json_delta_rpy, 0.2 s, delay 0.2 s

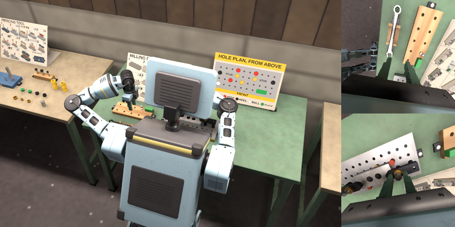R 479 94 107, 0 0 -100, 13 99 0, 27. L 375 336 167, 0 0 -100, 100 -1 0, 36. Base. Camera -751 -342 1468, 64 25 -73, 33 -94 -4

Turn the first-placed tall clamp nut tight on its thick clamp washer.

{"right": {"position": {"x": 0.0, "y": 1.0, "z": 0.0}, "rotation": {"roll": 0.1, "pitch": -0.1, "yaw": -21.1}, "grip": 0.00}}
